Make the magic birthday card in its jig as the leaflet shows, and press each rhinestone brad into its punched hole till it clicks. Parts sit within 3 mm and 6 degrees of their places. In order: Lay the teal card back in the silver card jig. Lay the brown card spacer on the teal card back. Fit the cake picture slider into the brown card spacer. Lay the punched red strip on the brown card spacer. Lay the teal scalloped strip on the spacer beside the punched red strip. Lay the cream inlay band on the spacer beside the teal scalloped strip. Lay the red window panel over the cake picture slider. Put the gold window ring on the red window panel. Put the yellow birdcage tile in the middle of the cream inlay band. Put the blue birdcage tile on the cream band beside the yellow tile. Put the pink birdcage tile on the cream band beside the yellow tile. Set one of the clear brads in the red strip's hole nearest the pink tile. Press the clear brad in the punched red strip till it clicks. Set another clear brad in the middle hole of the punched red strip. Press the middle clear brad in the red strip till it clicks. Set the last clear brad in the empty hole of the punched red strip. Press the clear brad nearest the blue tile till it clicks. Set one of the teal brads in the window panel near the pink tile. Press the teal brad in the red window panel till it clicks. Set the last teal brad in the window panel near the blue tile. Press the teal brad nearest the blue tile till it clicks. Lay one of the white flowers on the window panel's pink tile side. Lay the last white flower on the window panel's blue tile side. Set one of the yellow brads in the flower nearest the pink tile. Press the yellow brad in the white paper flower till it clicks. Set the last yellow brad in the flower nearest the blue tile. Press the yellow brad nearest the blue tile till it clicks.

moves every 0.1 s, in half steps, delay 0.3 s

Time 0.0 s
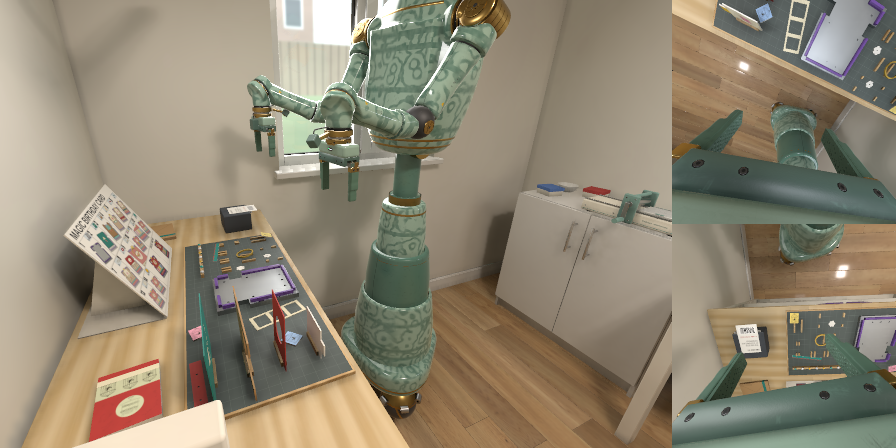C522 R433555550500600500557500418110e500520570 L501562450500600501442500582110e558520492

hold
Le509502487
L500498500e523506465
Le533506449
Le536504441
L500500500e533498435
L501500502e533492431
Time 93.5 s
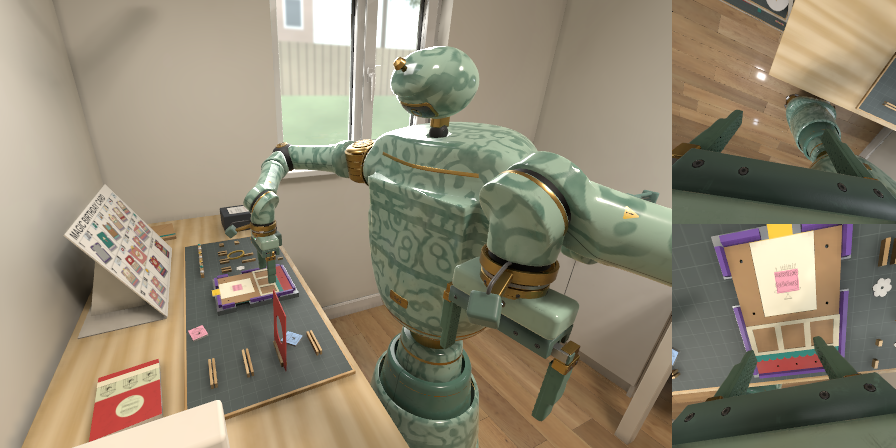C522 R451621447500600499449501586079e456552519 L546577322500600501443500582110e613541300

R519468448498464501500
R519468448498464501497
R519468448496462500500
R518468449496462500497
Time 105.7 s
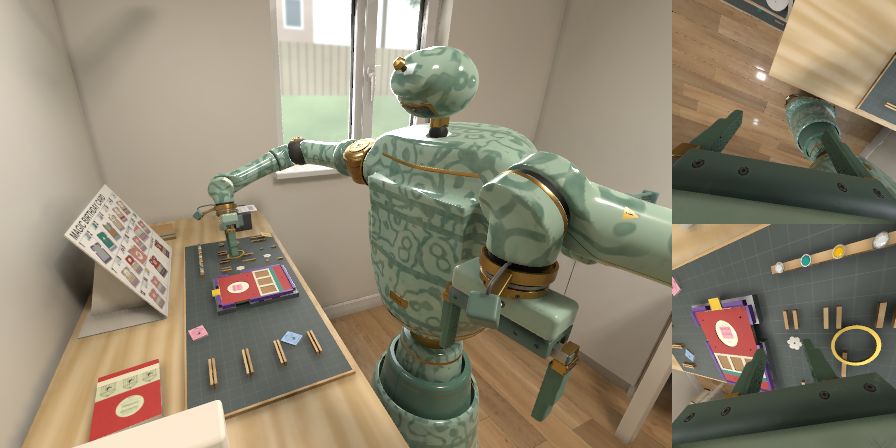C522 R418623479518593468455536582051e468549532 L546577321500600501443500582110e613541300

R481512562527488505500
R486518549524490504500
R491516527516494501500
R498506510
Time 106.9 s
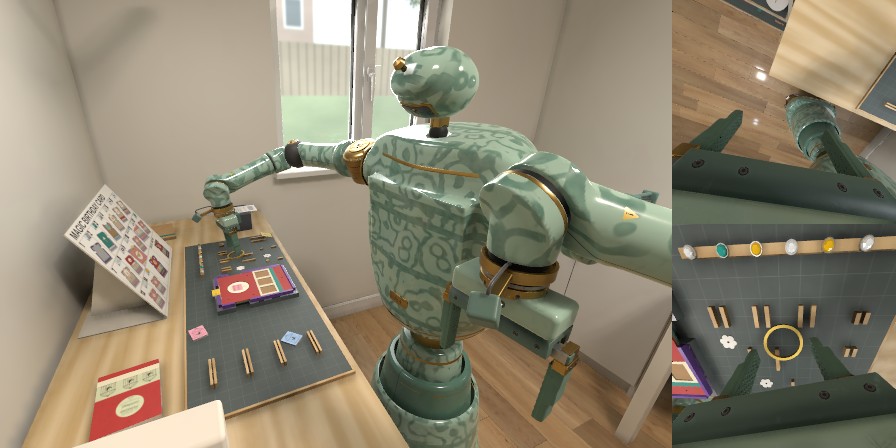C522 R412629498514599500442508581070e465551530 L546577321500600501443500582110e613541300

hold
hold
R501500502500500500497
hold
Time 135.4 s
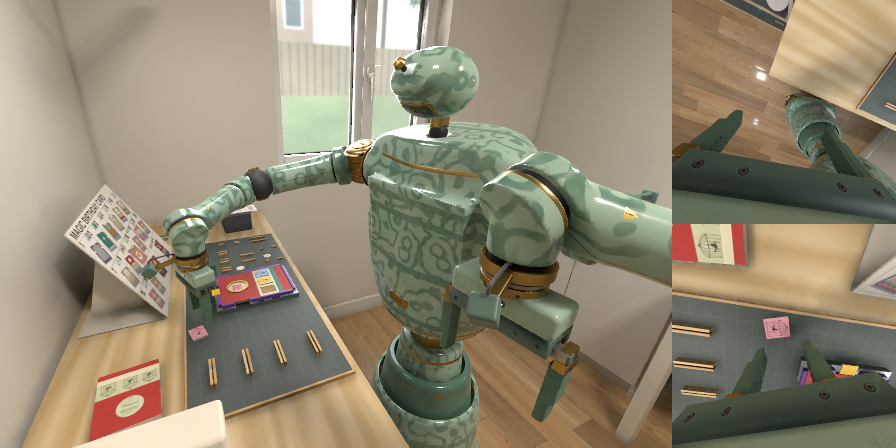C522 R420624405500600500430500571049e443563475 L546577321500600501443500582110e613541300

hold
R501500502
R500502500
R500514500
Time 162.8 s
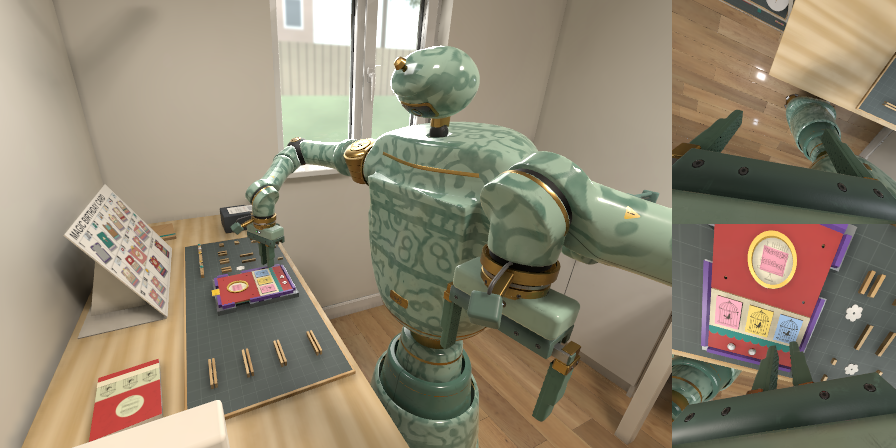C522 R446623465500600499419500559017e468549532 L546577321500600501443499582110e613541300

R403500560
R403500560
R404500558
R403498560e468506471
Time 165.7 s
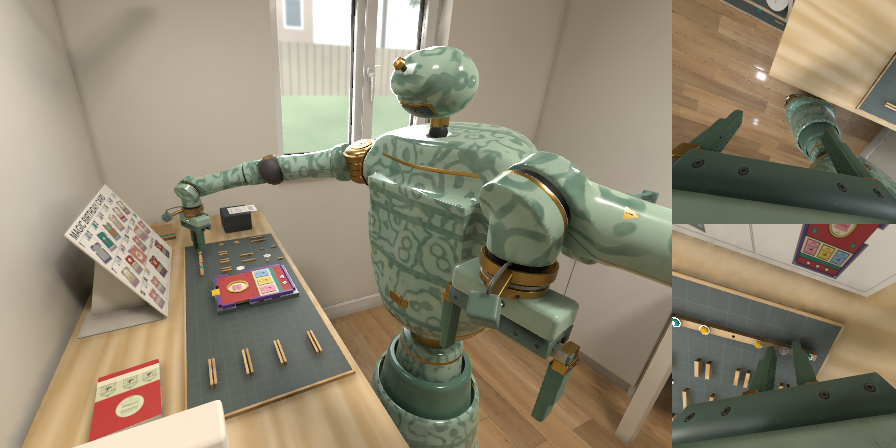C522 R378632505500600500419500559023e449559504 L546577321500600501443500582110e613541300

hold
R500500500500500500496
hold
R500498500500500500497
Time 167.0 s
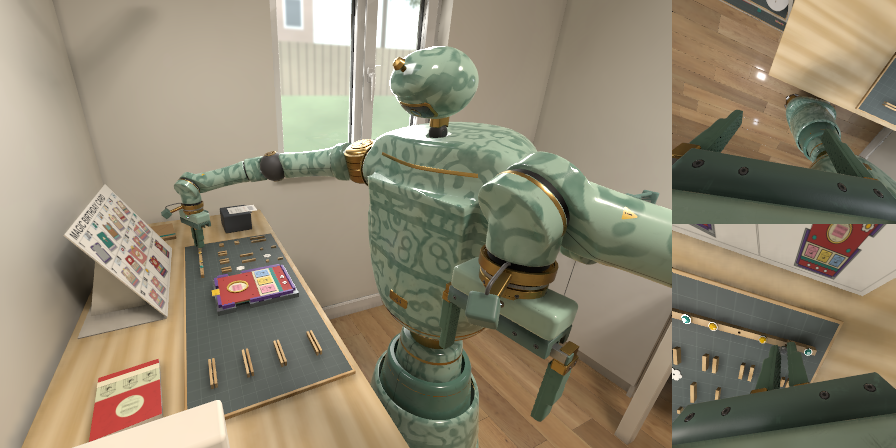C522 R380627504500600501419500559011e450557507 L546577321500600501443500582110e613541300

R601498451
R601500451
R601500451
R601500451
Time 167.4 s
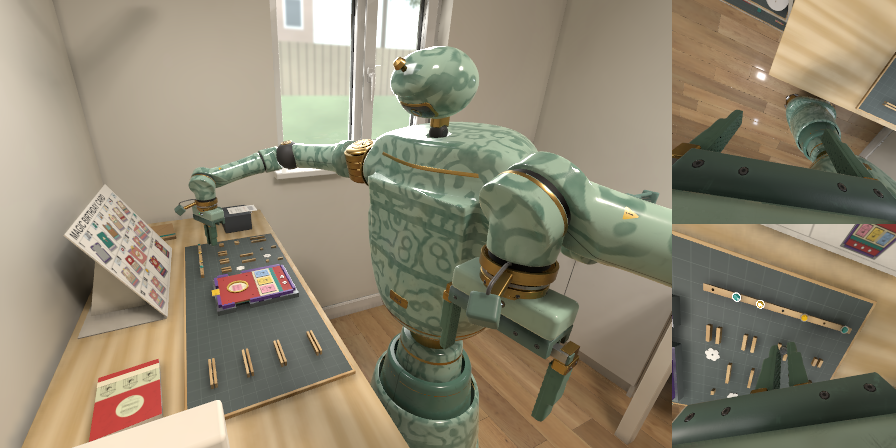C522 R396623496499600501419499559011e460551524 L546577321500600501443500582110e613541300

R602500449
R602500449
R601502451
R601502451
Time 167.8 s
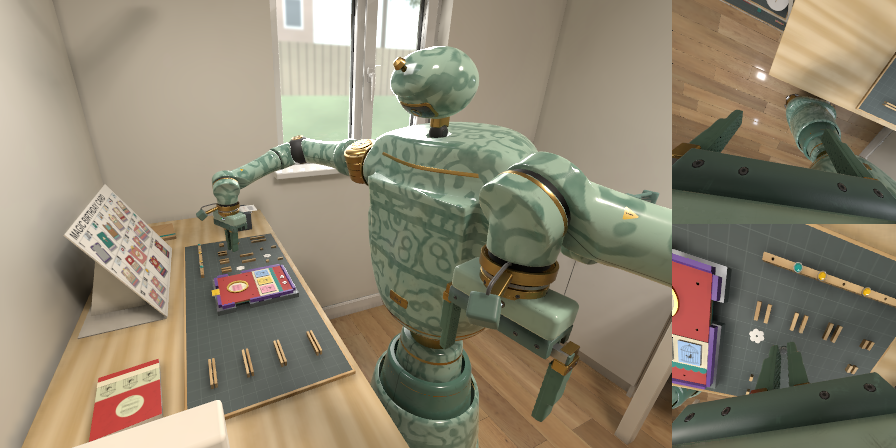C522 R417623486499600501419499559011e468548533 L546577321500600501443500582110e613541300

R601500451
R601502451
R592510456
R579518462
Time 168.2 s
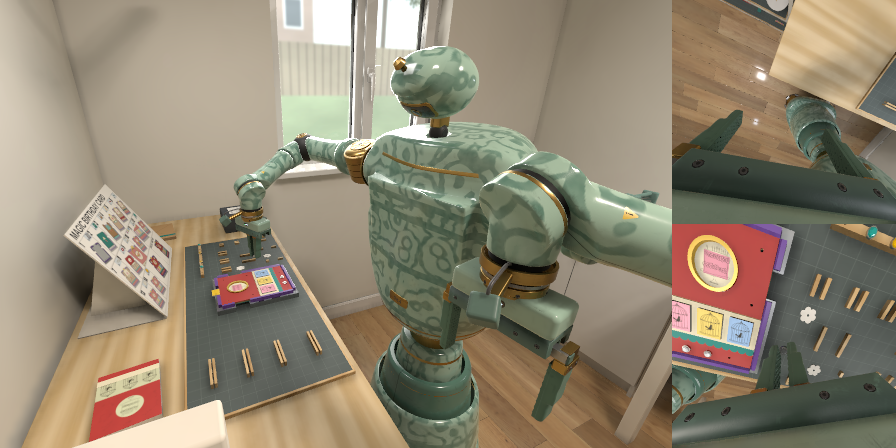C522 R438623475499600500419499559011e472546536 L546577321500600501443500582110e613541300

R549514477
R520506490
hold
hold
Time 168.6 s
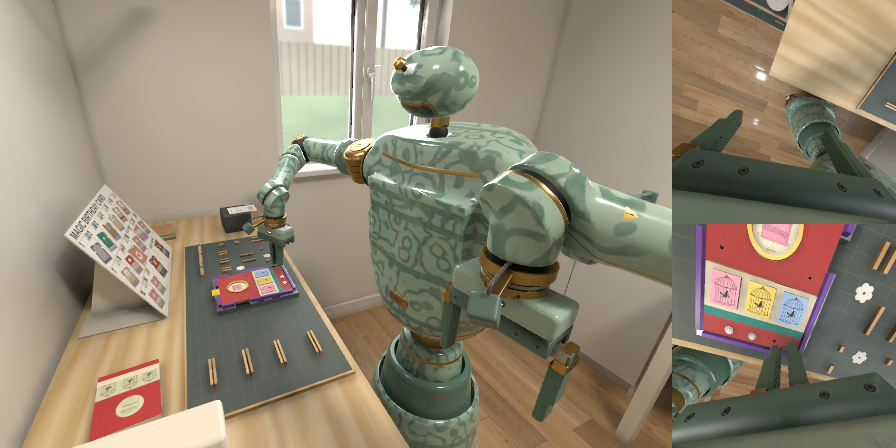C522 R457625466499600500419499559011e470548534 L546577321500600501443500582110e613541300

hold
hold
R498500496
R497504495
R496508491
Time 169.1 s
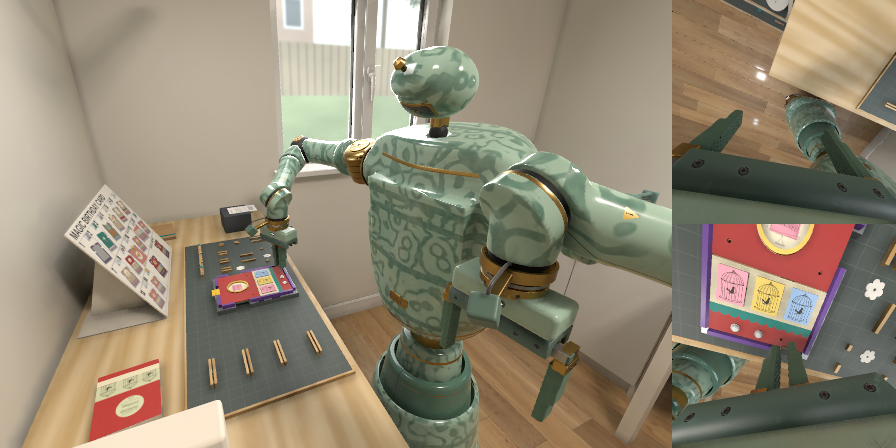C522 R457625466500600500419500559011e470548534 L546577321500600501443500582110e613541300

R497510490
R499510494
R501510497
R500508500
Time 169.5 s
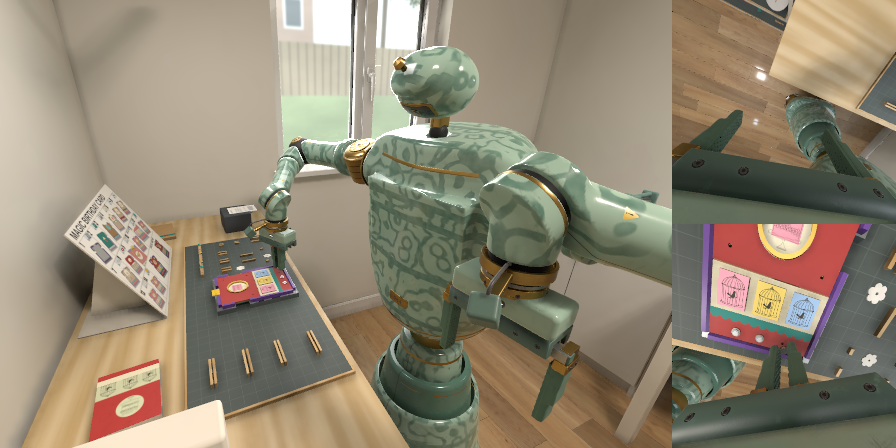C522 R456627465500600500419500559011e469549533 L546577321500600501443500582110e613541300

R500504500498500501500
R500502500
hold
hold
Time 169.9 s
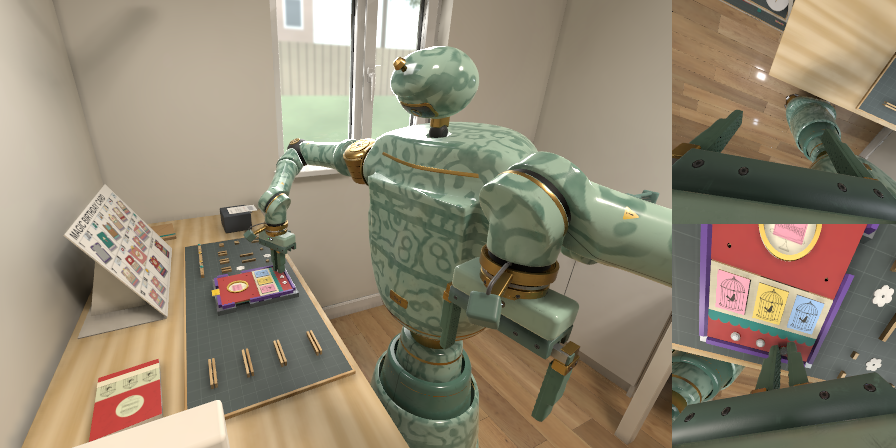C522 R456629464500600500419500559011e468550532 L546577321500600501443500582110e613541300

hold
R500498500500500500506
hold
hold
hold
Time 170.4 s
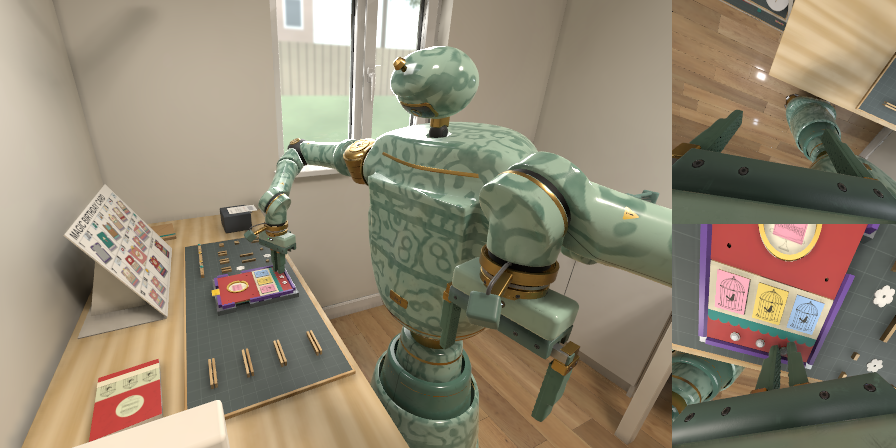C522 R456629464500600499419500559011e468550532 L546577321500600501443500582110e613541300

R501498502
R501492502
R497488504
R490490507
R486496509
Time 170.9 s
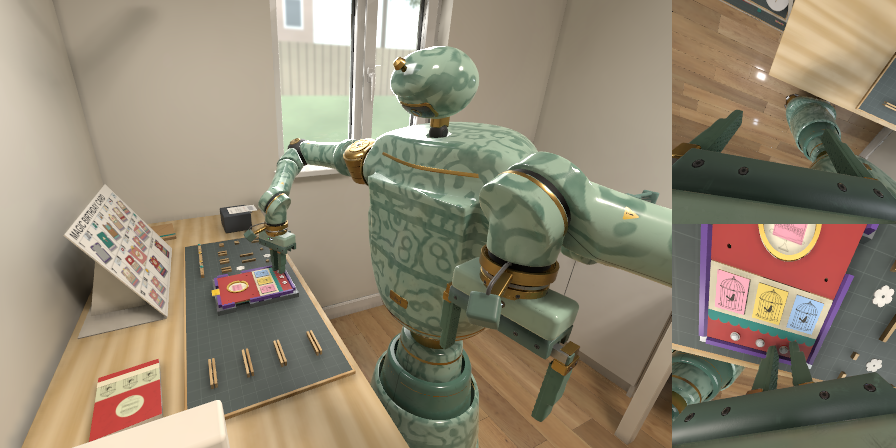C522 R456629464500600499419500559017e468550532 L546577321500600501443500582110e613541300

R488504508
R494510505
R497514504
R498516501
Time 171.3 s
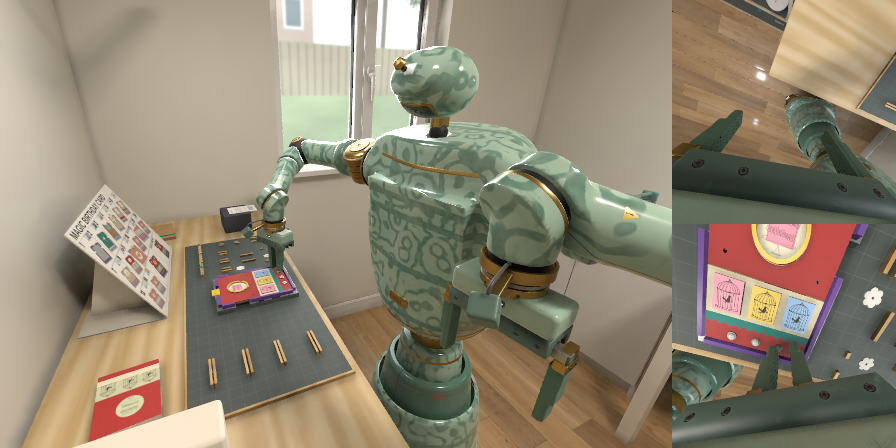C522 R454627465500600499419500559017e469549533 L546577321500600501443500582110e613541300

R498518501
R498518501
hold
hold
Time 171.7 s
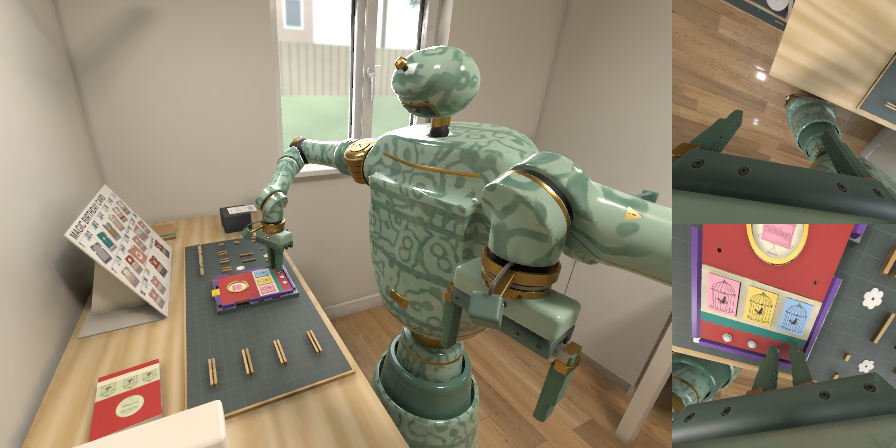C522 R454628466500600499419501559017e469549533 L546577321500600501443499582110e613541300

R496502502
R490488503
R465472506
R438466510
R415476512
R401492515500500500503
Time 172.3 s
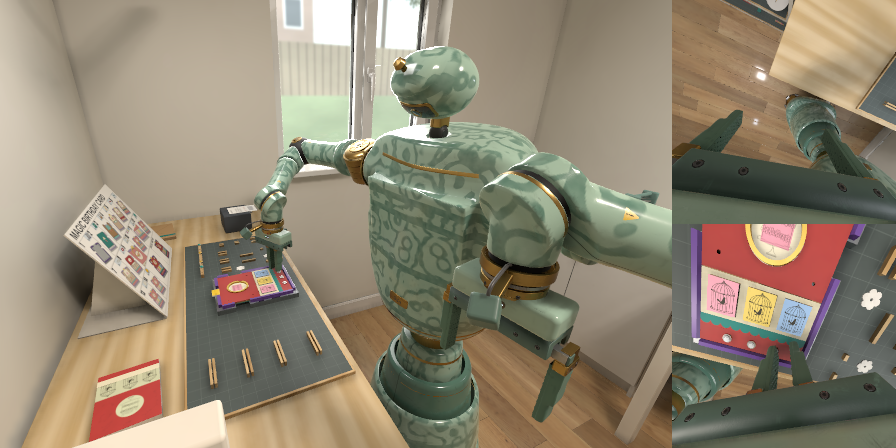C522 R453628466500600499419501559017e469549533 L546578321500600501443500582110e613541300

R396498515
R396498515
R396498515
R396500515
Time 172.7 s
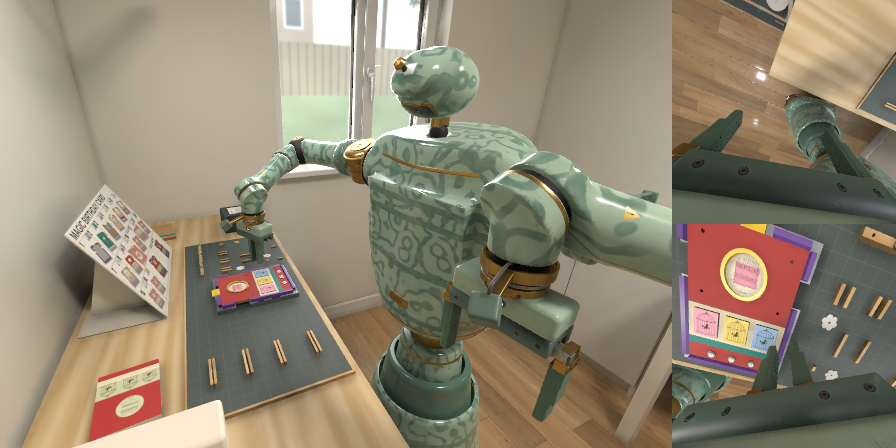C522 R436623468500600499419501559020e467549532 L546577321500600501443500582110e613541300

R396500515
R398502514501500502503
R407508514
R421514511
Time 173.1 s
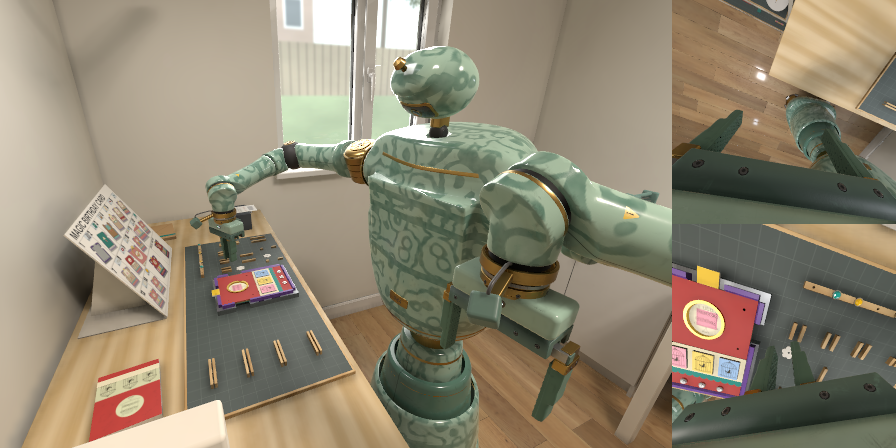C522 R415623471501600499419501559020e461552525 L546577321500600501443500582110e613541300

R452512507
hold
hold
hold
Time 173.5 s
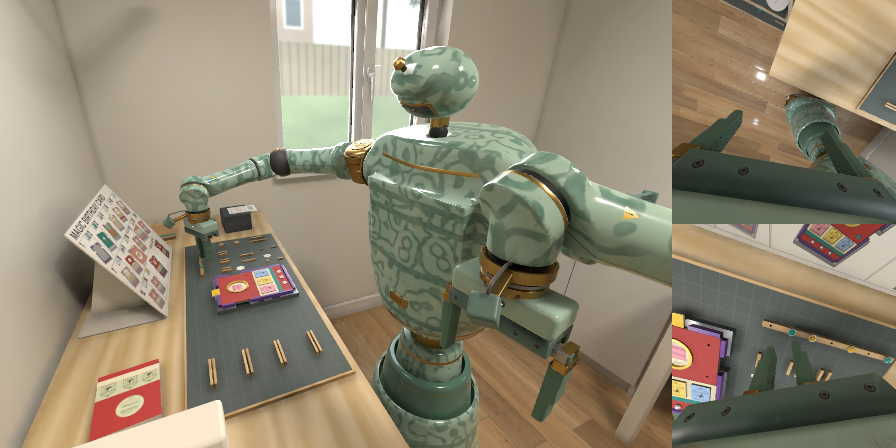C522 R395624474501600499419501559023e454555515 L546577321500600501443500582110e613541300

hold
hold
R497510499
R496520497
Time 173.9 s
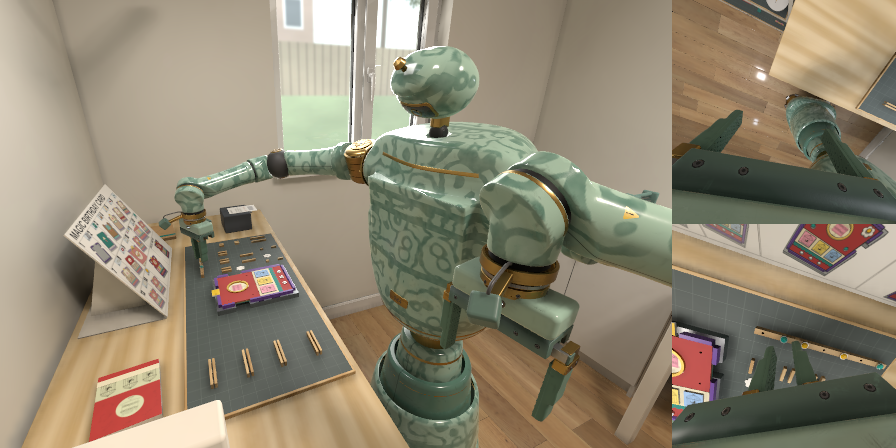C522 R393625474500600500419500559023e453556513 L546577321500600501443500582110e613541300

R496526497
R498526496
R499520498
R500512500
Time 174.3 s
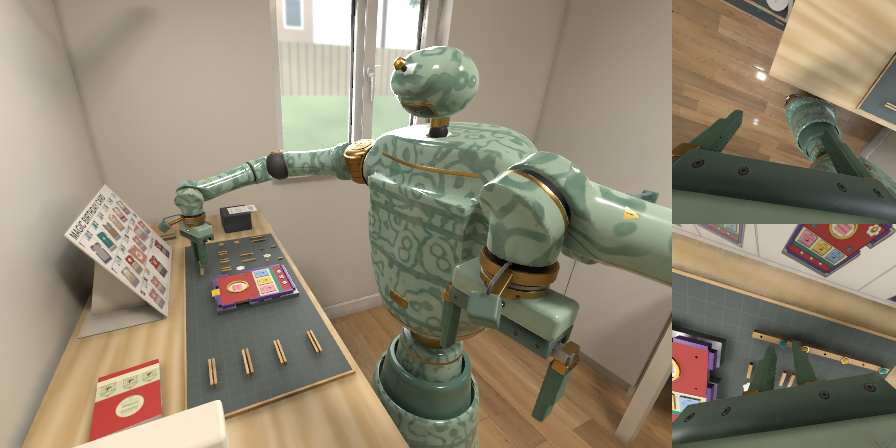C522 R392628474500600500419500559023e453557512 L546577321500600501443500582110e613541300

hold
hold
hold
R501500502501500502496
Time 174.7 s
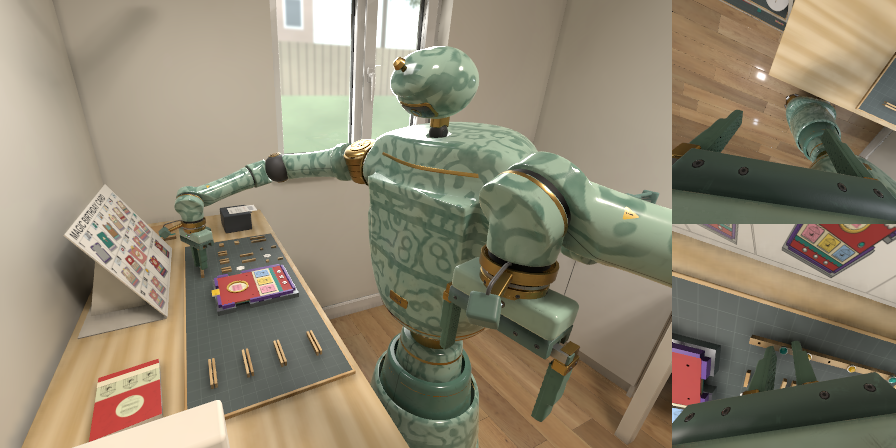C522 R392632474500600500419500559023e452559511 L546577321500600501443500582110e613541300

hold
R502498499
R502498499
hold
R501500502499500498496
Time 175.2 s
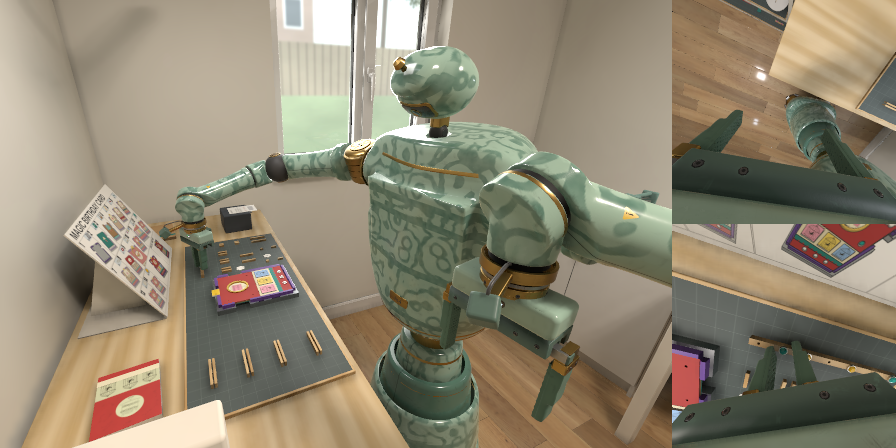C522 R392632474499600500419499559023e452559511 L546577321500600501443500582110e613541300

hold
R500498500500500500496
hold
R500498500500500500497
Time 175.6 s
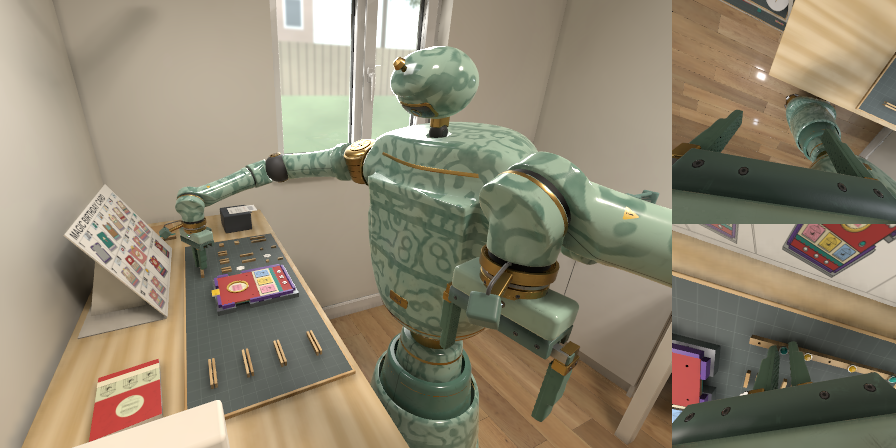C522 R392632474500600500419500559015e452559511 L546577321500600501443500582110e613541300

R500500500
hold
hold
hold
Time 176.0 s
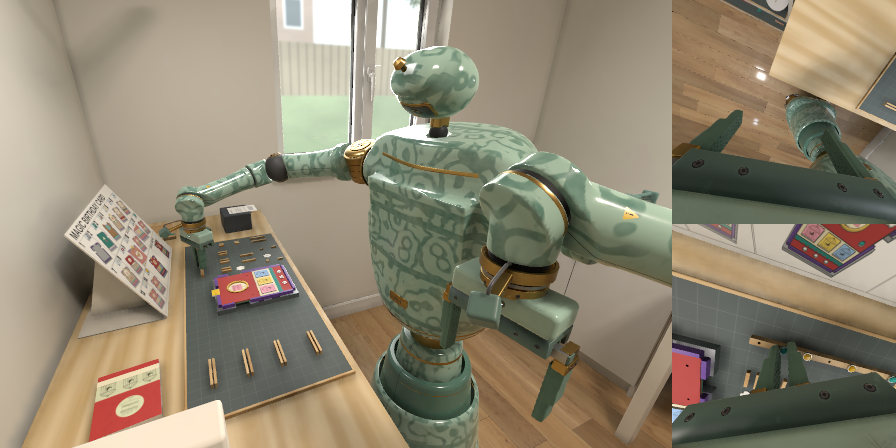C522 R392632474500600500419500559011e452559511 L546577321500600501443500582110e613541300

R502484499
R508466494
R530456479
R555458462
R575474448
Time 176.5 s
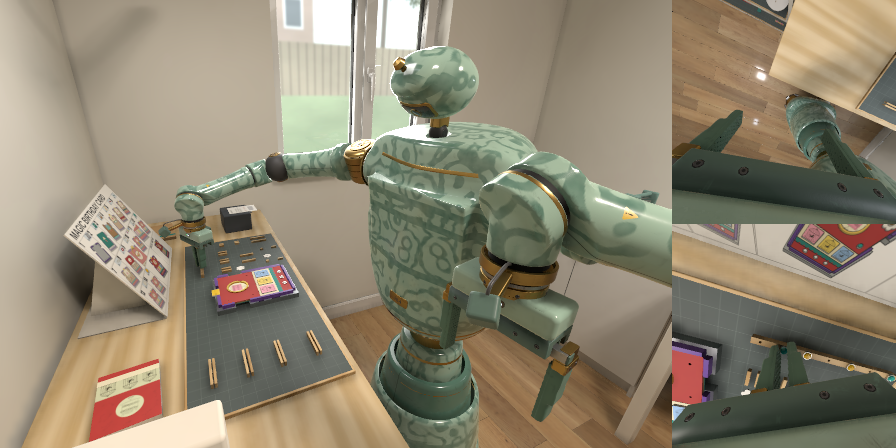C522 R392630473500600500419500559011e452558511 L546577321500600501443500582110e613541300

R585490441e507486514
R589500437e503494507
R591500436
R591500436
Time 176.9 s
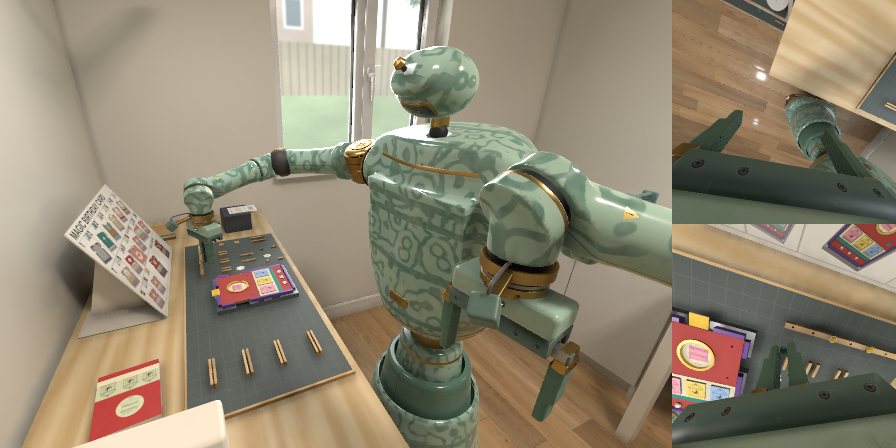C522 R404623465499600500419499559011e454555516 L546577321500600501443500582110e613541300

R591500436
R593500435
R591502436
R580508441
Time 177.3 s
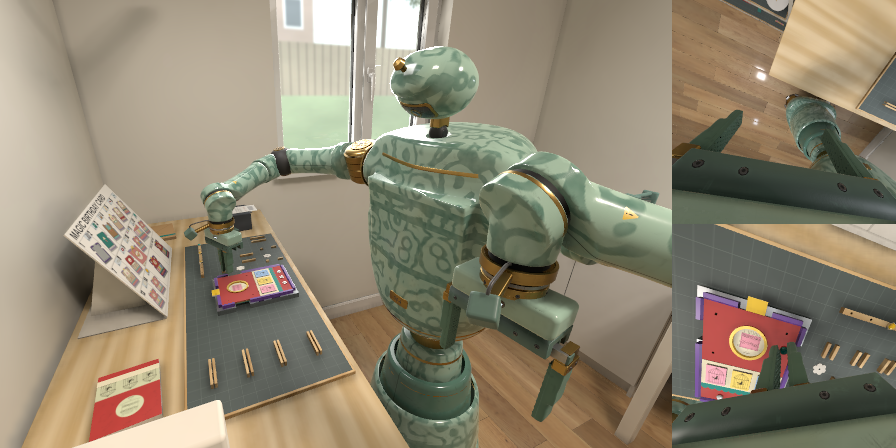C522 R423623452499600500419499559011e455555517 L546577321500600501443500582110e613541300

R568516452
R542514471
hold
hold
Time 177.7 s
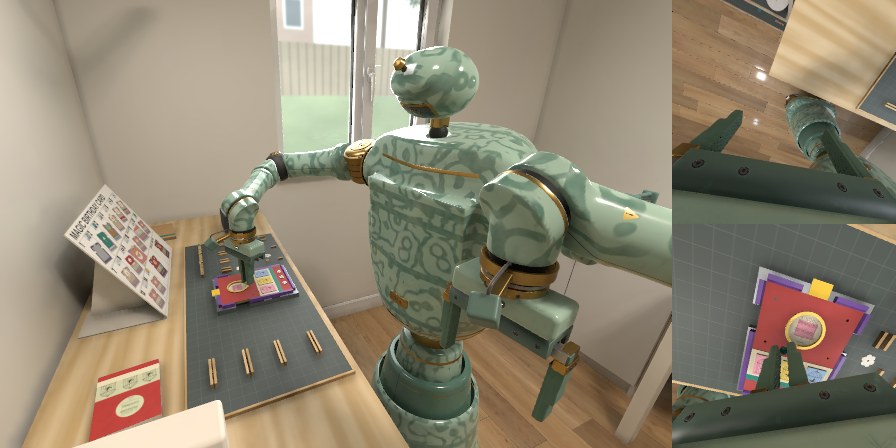C522 R441624439499600500419499559011e452558511 L546577321500600501443500582110e613541300

hold
hold
R498500496
R497502493
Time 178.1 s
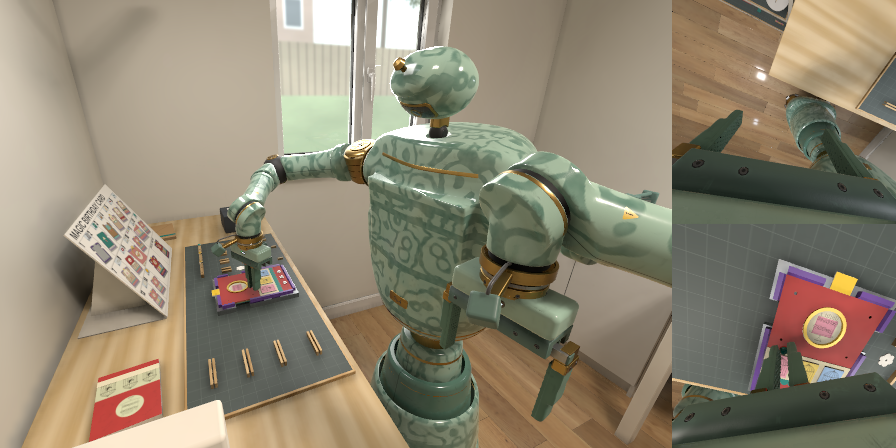C522 R444626437500600500419500559011e451560509 L546577321500600501443500582110e613541300

R496506491
R497508490
R499510494
R499510498
R500508500
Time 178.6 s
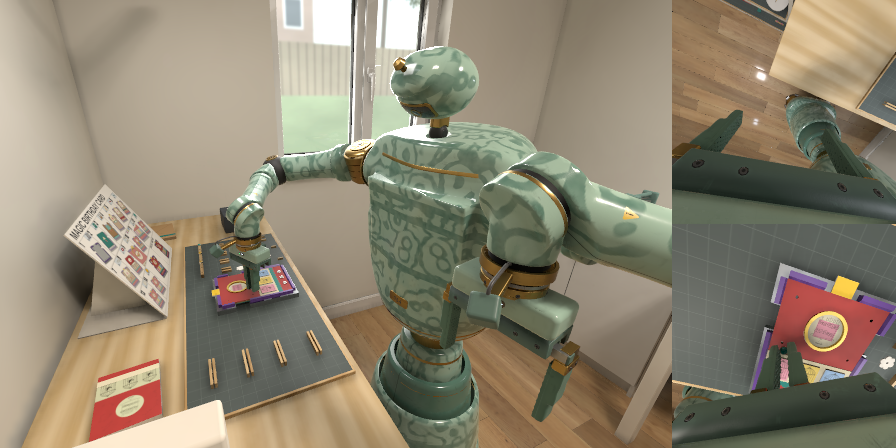C522 R443626436500600500419500559011e451560507 L546577321500600501443500582110e613541300

hold
R500502500
hold
hold
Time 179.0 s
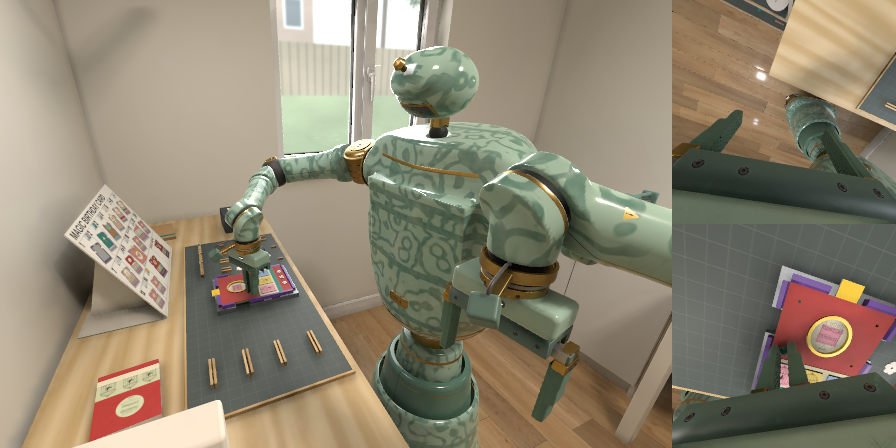C522 R443628435500600500419500559011e450561506 L546577321500600501443500582110e613541300

R500500500500500500506
hold
hold
hold
R501498502
